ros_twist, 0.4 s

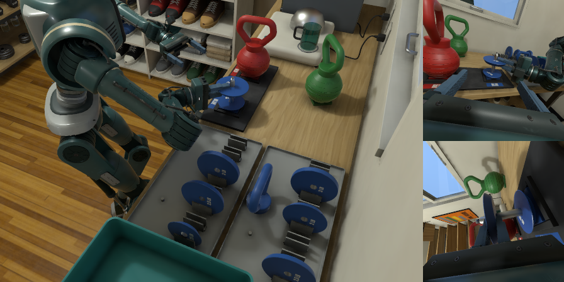R 473 -101 943, 99 13 -4, -4 0 -100, 14. L 392 81 972, 55 -83 -11, -83 -56 -1, 110. Base. Camera 189 -1044 1712, 17 67 -72, 97 -24 0

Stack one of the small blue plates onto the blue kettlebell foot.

right_twist: {linear: {x: 0.001, y: 0.000, z: -0.064}, angular: {x: -0.01, y: 0.00, z: 0.01}}
right_gripper: {position: 0.000}
left_twist: {linear: {x: 0.000, y: 0.000, z: 0.000}, angular: {x: 0.00, y: 0.00, z: 0.00}}
left_gripper: {position: 0.110}
cmd_vel: {linear: {x: 0.000, y: 0.000}, angular: {z: 0.000}}
